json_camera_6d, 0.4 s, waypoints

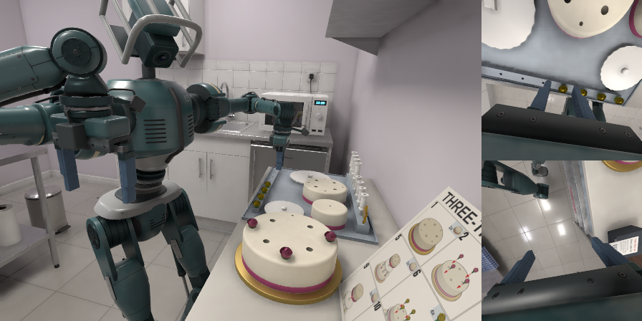R -235 46 439, -4 95 30, 94 13 -30, 110. L 152 17 1026, -3 95 30, -29 28 -92, 41. Base. Camera 438, 4 -95 -30
{"right": {"position": [-0.235, 0.046, 0.439], "rotation": [0.325, -0.273, 0.905, 0.945, 0.132, -0.300], "gripper": 0.110}, "left": {"position": [0.152, 0.017, 1.026], "rotation": [0.957, 0.112, -0.266, -0.287, 0.275, -0.917], "gripper": 0.041}, "base": [0.000, 0.000, 0.000]}

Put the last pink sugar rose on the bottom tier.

{"right": {"position": [-0.235, 0.046, 0.439], "rotation": [0.325, -0.272, 0.906, 0.945, 0.132, -0.300], "gripper": 0.110}, "left": {"position": [0.172, -0.015, 1.167], "rotation": [0.955, 0.114, -0.274, -0.296, 0.273, -0.915], "gripper": 0.041}, "base": [0.000, 0.000, 0.000]}
